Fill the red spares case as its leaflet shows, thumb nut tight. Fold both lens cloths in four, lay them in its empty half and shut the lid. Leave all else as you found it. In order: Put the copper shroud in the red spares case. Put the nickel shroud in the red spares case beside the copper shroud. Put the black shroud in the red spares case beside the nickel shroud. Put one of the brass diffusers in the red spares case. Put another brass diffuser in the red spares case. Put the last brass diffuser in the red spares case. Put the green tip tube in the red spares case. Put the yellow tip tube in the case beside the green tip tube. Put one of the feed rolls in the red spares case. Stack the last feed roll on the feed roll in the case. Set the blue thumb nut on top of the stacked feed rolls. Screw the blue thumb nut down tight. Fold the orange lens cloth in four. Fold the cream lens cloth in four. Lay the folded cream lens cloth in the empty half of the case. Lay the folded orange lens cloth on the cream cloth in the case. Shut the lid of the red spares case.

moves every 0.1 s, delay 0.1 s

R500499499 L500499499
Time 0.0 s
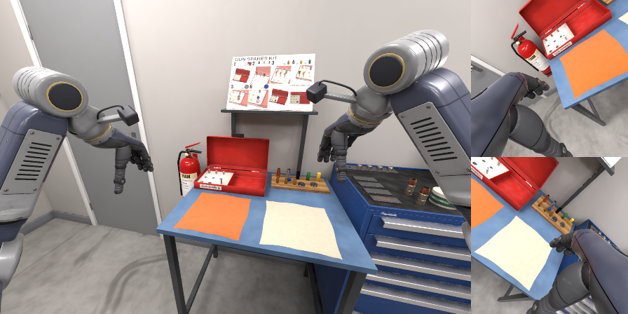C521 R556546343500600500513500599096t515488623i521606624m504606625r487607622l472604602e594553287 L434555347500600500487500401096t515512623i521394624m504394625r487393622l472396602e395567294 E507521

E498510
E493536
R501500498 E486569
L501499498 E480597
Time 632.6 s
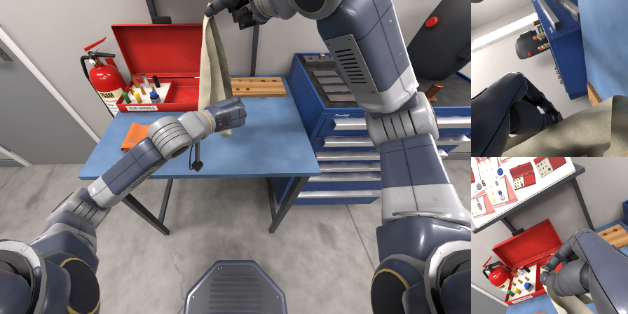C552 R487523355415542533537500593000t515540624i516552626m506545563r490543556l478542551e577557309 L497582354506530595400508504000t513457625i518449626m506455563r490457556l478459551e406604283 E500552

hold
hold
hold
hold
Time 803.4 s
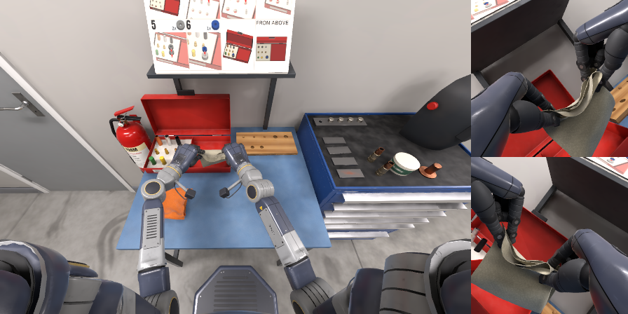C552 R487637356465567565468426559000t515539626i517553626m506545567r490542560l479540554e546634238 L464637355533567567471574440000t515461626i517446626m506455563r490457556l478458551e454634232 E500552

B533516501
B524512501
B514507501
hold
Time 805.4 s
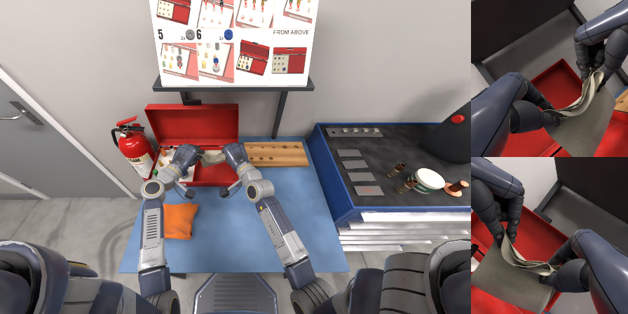C552 R487637356465567566468426559000t515539626i517553626m506545567r490542560l479540554e546634238 L464637355533567567471574440000t515461626i517446626m506455563r490457556l478458551e454634233 E500552

R499504518499500500500 L500505518499501500500e424499511
R498504523 L497507522e431493521
R498504523499501499500 L499503524500500500500e453491526
R501504522e485496518 L500504523500499501500
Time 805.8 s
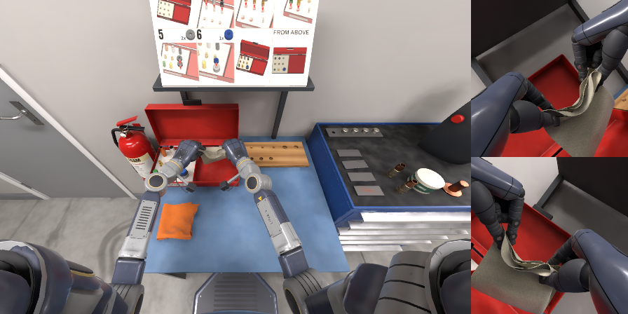C552 R487639364466568565468427560000t515539626i517553626m506545567r490542560l479540554e542634244 L464639363533568565470573439000t515461626i517446626m506455563r490457556l478458551e431633237 E500552

R501504521 L501504522500500501500
R501504520499500500500 L501503521500500501500
R501504520 L501504521499500501500
R500506517499501499500i501489496 L500506517
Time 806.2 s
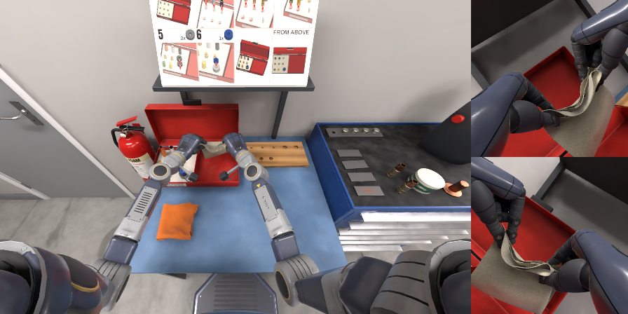C552 R486641374467569564468428561000t515539626i517553626m506545567r490542560l479540554e537632251 L464641373532569565469572438000t515461626i517446626m506455563r490457556l478458551e420629248 E500552

R501508514499501499500i501490497 L500507513499500500500
R501508511499500500500 L501508511499500501500
R502509510499500500500 L501508511
R501509511499500499500 L501509511499500501500
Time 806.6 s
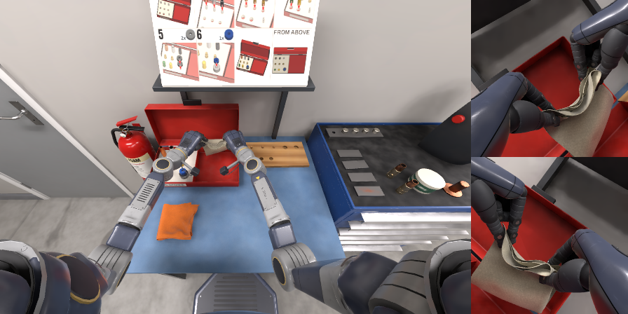C552 R486646381468571563468429563000t515539626i516553626m506545567r490542560l479540554e536630259 L464645380532571563468571437000t515461626i517446626m506455563r490457556l478458551e420627257 E500552

R501509510499500499500 L501509509
R501508503498500499500 L501508503499499501500
R500508495 L501508495498499501500
R500507491499500500500 L500507491498500501500
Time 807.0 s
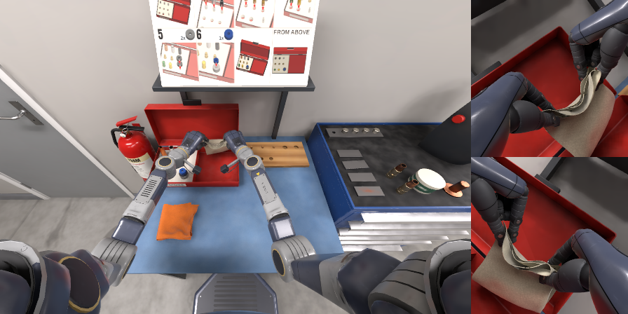C552 R487649383469573561467431564000t515539626i516553626m506545567r490542560l479540554e536629262 L464649382531572562467569435000t515461626i517446626m506455563r490457556l478458551e421626259 E500552

R501507490499500499500 L500507490
R501507491498500499500 L501508491499500501500
R500507492498500499500 L502508492498500501500
R500507492 L501507493498500501500e496499497
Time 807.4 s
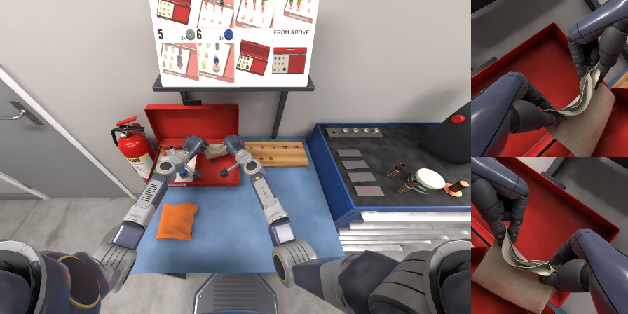C552 R486653380469574560466433566000t515539626i516553626m506545567r490542560l479540554e536630260 L464653379530574560466567434000t515461626i517446626m506455563r490457556l478458551e422628257 E500552

R501508492498500499500 L500507492498500501500
R501508492 L500507491
R500507491498500499500 L501508491498500501500
R501508491498500499500 L501508491498500501500
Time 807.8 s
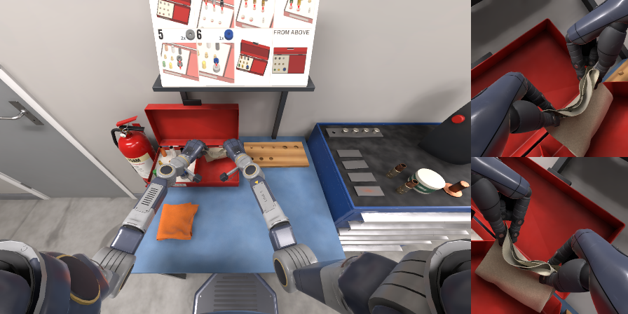C552 R486657377470576558465435567000t515539626i516553626m506545567r490542560l479540554e537630257 L464657376529576558466565432000t515461626i517446626m506455563r490457556l478458551e421628254 E500552

R500508491497500499500 L501508492497500502500
R501509491497500499500 L501509491497500502500
R500509491497500498500 L500509491497500502500
R500509491497500498500 L501509490497500502500
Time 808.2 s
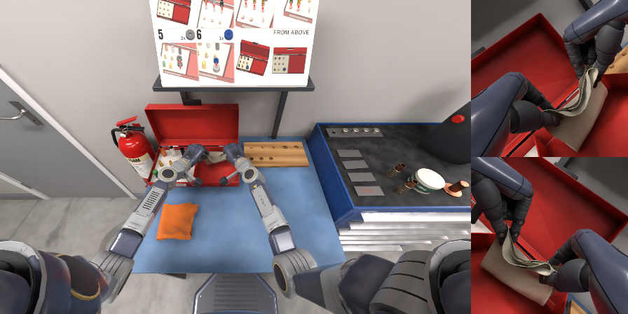C552 R487662373472579554464439571000t515539626i516553626m506545567r490542560l479540554e536631254 L464662372527579554464561429000t515461626i517446626m506455563r490457556l478458551e421629252 E500552

R500508491497500499500 L501508491497500502500e495499498
R501509491497500499500 L501509491497500501500e495499498
R501508491497500498500 L500508492497500501500
R501505494 L501505494
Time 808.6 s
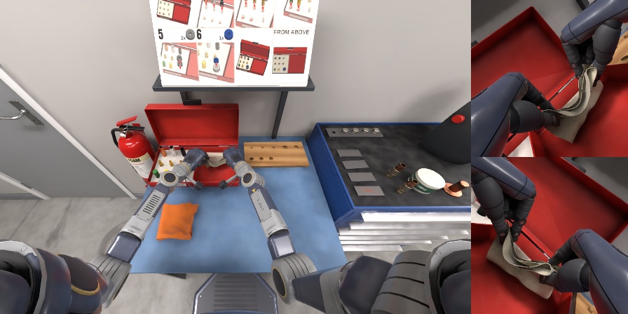C552 R486665370474582551462443573000t515539626i516553626m506545567r490542560l479540554e535631252 L464665368526582551463557427000t515461626i517446626m506455563r490457556l478458551e419628250 E500552

hold
hold
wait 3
R501498499
hold
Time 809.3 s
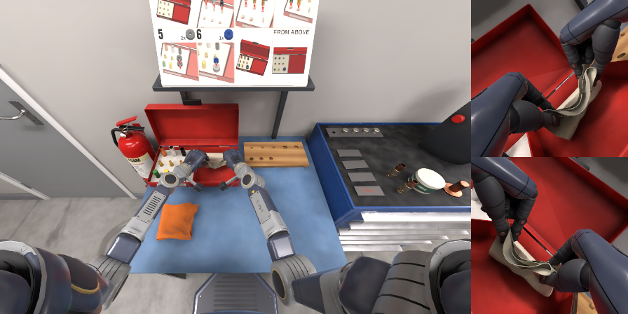C552 R487666369474583550462444574000t515539626i516554626m506545567r490542560l479540554e535631251 L464666368525583550463556426000t515461626i517446626m506455563r490457556l478458551e419628250 E500552

hold
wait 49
R501499498
R501500497 L500501497499500501500
R501502495499500500500 L501502495
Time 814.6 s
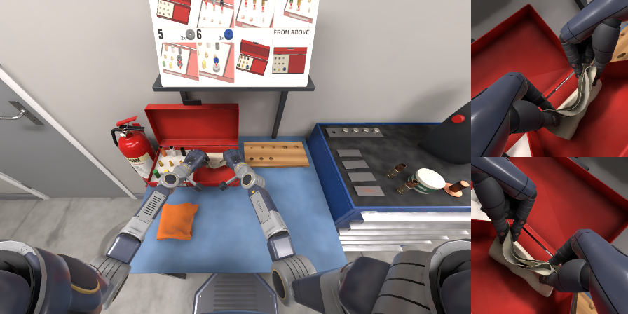C552 R487666369474583550462444574000t515539626i516554626m506545567r490542560l479540554e535631251 L464666368525583550463556426000t515461626i517446626m506455563r490457556l478458551e419628250 E500552

R500503495 L501503495499500501500
R500503495499500499500 L500503495
R500503495499500499500 L500503495499500501500
R501502495499500499500 L500503495
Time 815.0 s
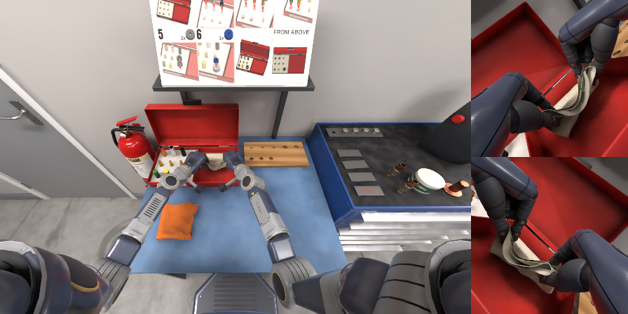C552 R487668367475584549462445574000t515539626i516554626m506545567r490542560l479540554e535632250 L464668366524584549462555425000t515461626i517446626m506455563r490457556l478458551e420629249 E500552

R501503495 L500503495499500501500
R501503495499500500500 L500503495
R501503495498500499500 L501503495499500500500
R501503495 L501503495498500501500
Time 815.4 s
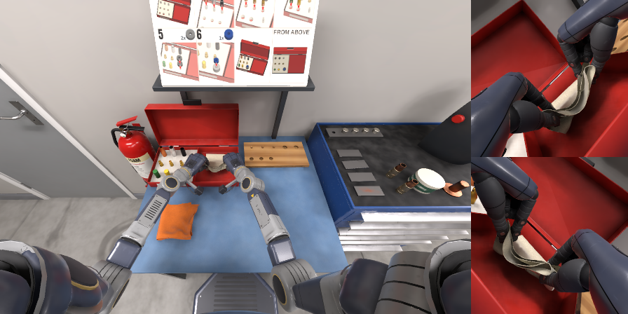C552 R487670365476585547461448576000t515539626i516554626m506545567r490542560l479540554e534632249 L464670364524585548462553424000t515461626i517446626m506455563r490457556l478458551e421629247 E500552

R500503495 L500503495
R501503494499500500500 L500503495
R501502494 L500502494
R501502495 L501502494499500500500
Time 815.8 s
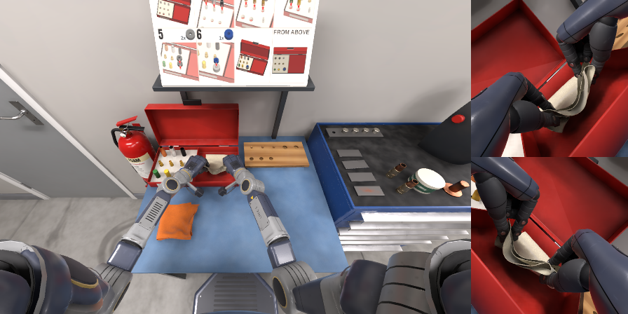C552 R487671363476586546461449576000t515539626i516554626m506545567r490542560l479540554e535632248 L464671362523586546461552424000t515461626i517446626m506455563r490457556l478458551e421630246 E500552

R501501495 L501502495
R500502494 L500502495
R500502494499500499500 L500502494500500501500
R500502494 L500502494499500501500
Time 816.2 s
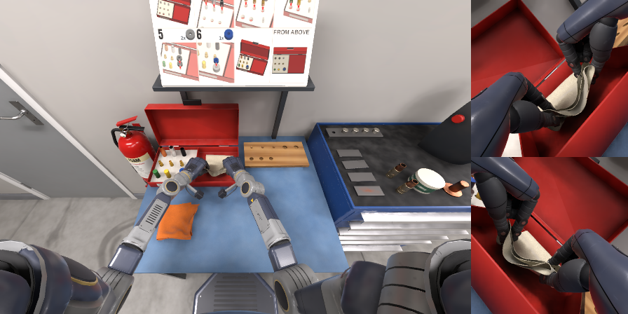C552 R487672361477586545461449576000t515539626i516554626m506545567r490542560l479540554e536632246 L464673360523586546461551423000t515461626i517446626m506455563r490457556l478458551e423630244 E500552

R501501495 L500502495
R501501496 L501501496
R501500498
hold
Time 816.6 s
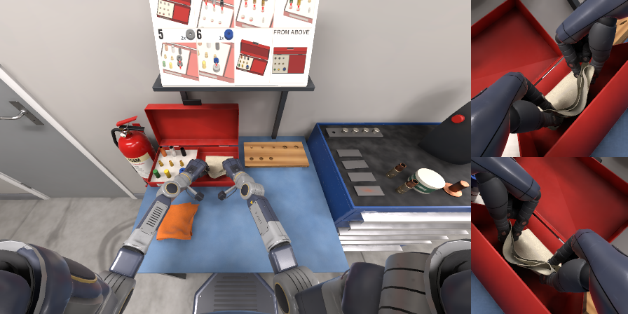C552 R487673360477586545460450577000t515539626i516554626m506545567r490542560l479540554e536633245 L464673359523587545461550423000t515461626i517446626m506455563r490457556l478458551e424631242 E500552

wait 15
R501499499m500499501 Lt501481494
R501498499t501506498i501494498m500499502r500500501l500500501 L501499499t501487496i501509497m500500502r500501502l500501501
R501497499t501499498i500502499m500499505r500498503l500500503 L502498499t500500499i499497500m500502507r500501503l501501503
R501497499t500494498i499507499m500500506r500499505l500500503 Lt500507498i498491500m500500508r500502508l501503506
R501497499t500493499i499508499m500500505r500499505l500500503 L502498498i498488501m500499507r500501505l501502507
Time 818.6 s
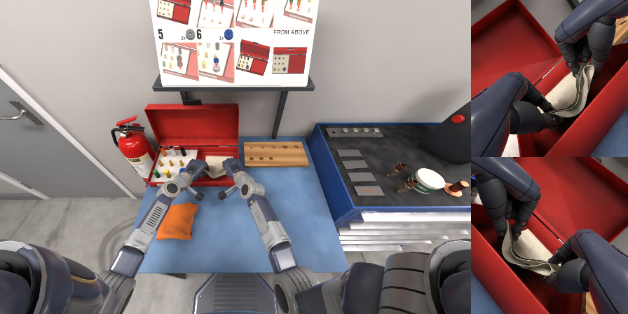C552 R487673360477586545460450577000t515539626i516554626m506543569r490541561l479540555e536633245 L465673359523587545461550423000t515462626i516446626m506456565r490458558l478459552e424631242 E500552

R501497499t499497500i499503500r500500502 L502497498t500499498i500500499m500500506
R502496498t500492500i499508500r500500501 L500496497t500505499i500497498m500500502r500500502
R503495496t500493500i499507500l500499501e497499497 L498496497t500508500i500494499m500500501l500500501
R503495495 L498496496m500500501r500500502l500500501
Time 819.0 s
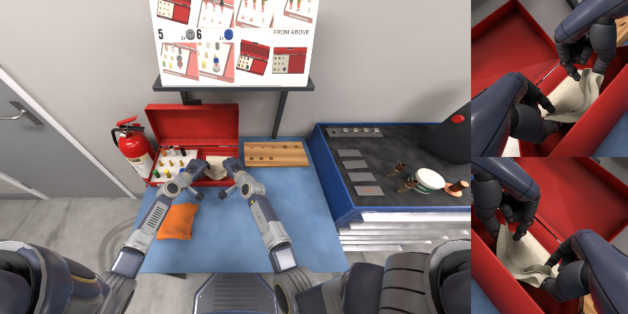C552 R487672360477586545460450577004t515533624i515561625m506543574r490540565l478540558e536633245 L465672358523587545461550423001t515465624i516441626m506456574r490459563l479461559e425631241 E500552

R503495496i500503500 L498495495
R504496496l501500501 L497495495i500499500r500501501
R504496496e498500496 L497495496r500501501
R504495496 L497496496
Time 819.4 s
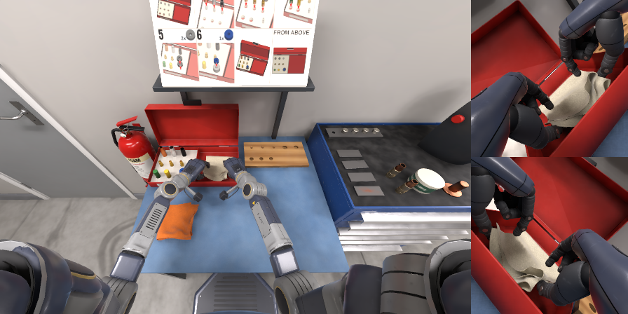C552 R489670358477586545460450577013t515527624i515567625m506543574r490540566l479539559e536633242 L463671357523587545461550423014t515473624i515433626m506456575r490459565l478461560e427632239 E500552

R503494495t500496500i500504500 L497495495t500503500i499497500
R504491495 L498491495t500504500i499496500
R504488496 L499488495i500496500
R503486496e496500496 L498486496e500500497
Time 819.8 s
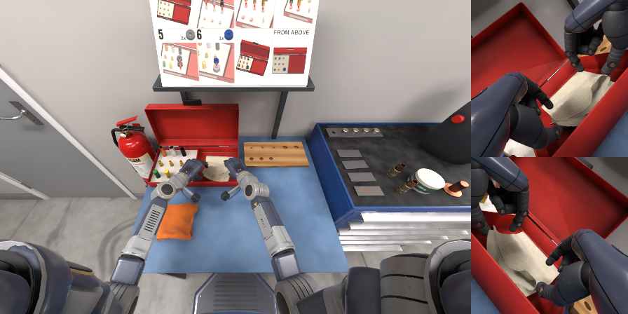C552 R490668357477586545460450577018t515524624i515570625m506543574r490540566l479539560e536633241 L462668355523586545461550423017t515476624i515431626m506456575r490460566l479461560e428632237 E500552

R503486496e495499496 L497486496
R502486495e497499496 L497486495
R503486495t501498500i500502500e497500496 L498486495t500502500i499498500
R503483494e494499495 L499483494
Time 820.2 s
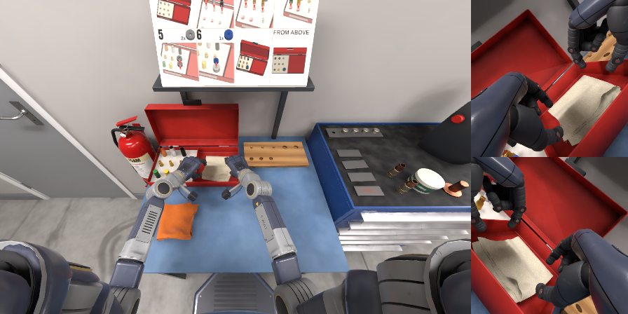C552 R491662355477586545460450577019t515523624i515571625m506543574r490540566l479539560e535633239 L461663354523587545461550423020t515478624i515429626m506456575r490460566l479461560e430633235 E500552

R501479493t500498500e487497494 L499479493i500498500
R500477493e475493492 L500478492
R501478492e464488490 L500478491
R501478492e454481491 L499478491
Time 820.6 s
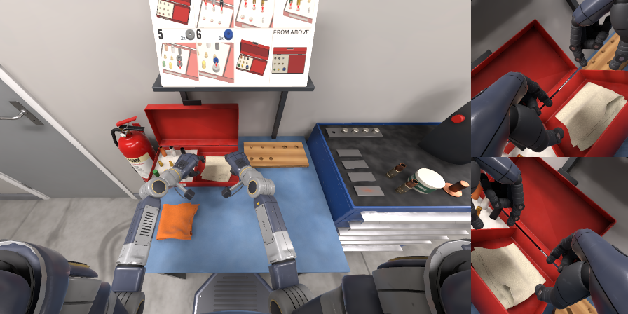C552 R492652353477586545460450577022t515521624i515573625m506543574r490540566l479539560e525630234 L460653351523587545461550423023t515479624i515427626m506456575r490460566l479461560e434633233 E500552

R501480492e449475493 L500480492
R501488494e465481497 L500488494
L501496497
hold
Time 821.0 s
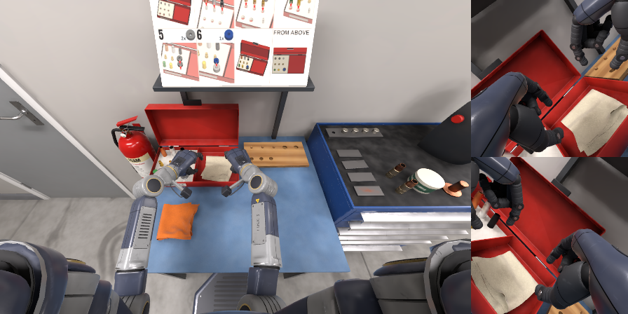C552 R492646350477586545460450577022t515521624i515573625m506543574r490540566l479539560e512623232 L460647349523586545461550423023t515479624i515426626m506456575r490460566l479461560e437634232 E500552

hold
hold
hold
hold
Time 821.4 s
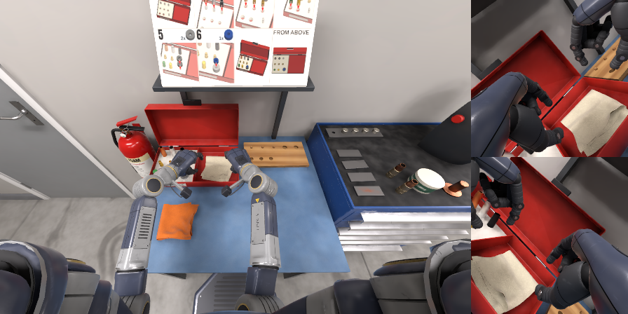C552 R492646350477586545460450577022t515521624i515573625m506543574r490540566l479539560e512623232 L460647349523587545461550423023t515479624i515426626m506456575r490460566l479461560e436634232 E500552

L501499498
hold
hold
hold
B498502500
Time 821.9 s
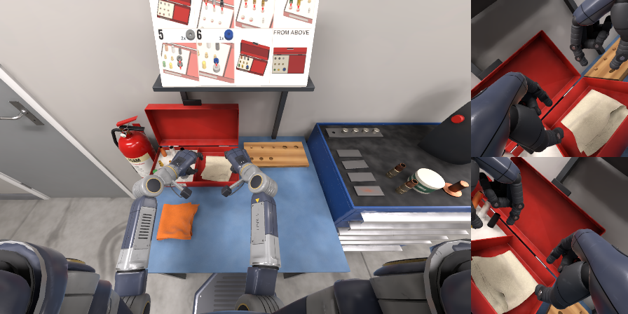C552 R492646350477586545460450577022t515521624i515573625m506543574r490540566l479539560e512623232 L460646349523587545461550423023t515479624i515426626m506456575r490460566l479461560e436634232 E500552

B491509500
B481518501
R497498496 B471527501
B463534502
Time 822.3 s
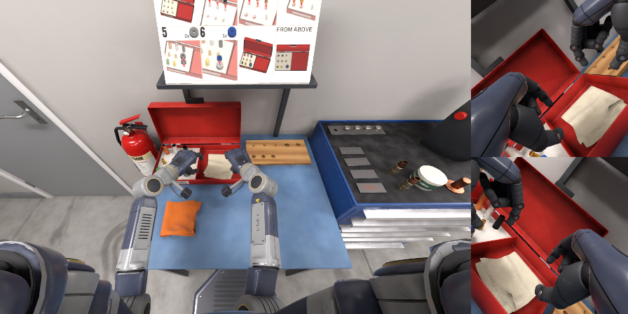C552 R491646349477587544460450577022t515521624i515573625m506543574r490540566l479539560e511623232 L460647348522587544461550423023t515479624i515426626m506456575r490460566l479461560e436633232 E500552

B458539502
B455541502
B455541501
B458539501
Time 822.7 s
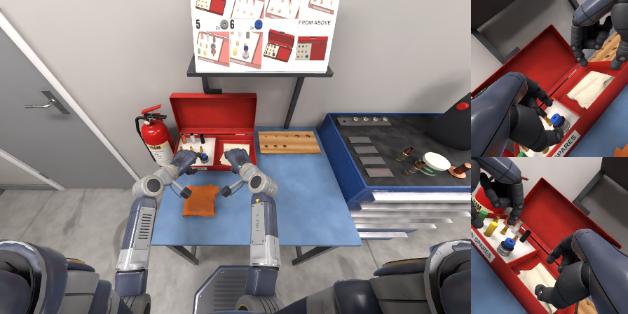C552 R492646350477586545460450577022t515521624i515573625m506543574r490540566l479539560e514623235 L460646349523586545461550423023t515479624i515426626m506456575r490460566l479461560e439634235 E500552

B463535501
B469529502
B477521501
B487512500
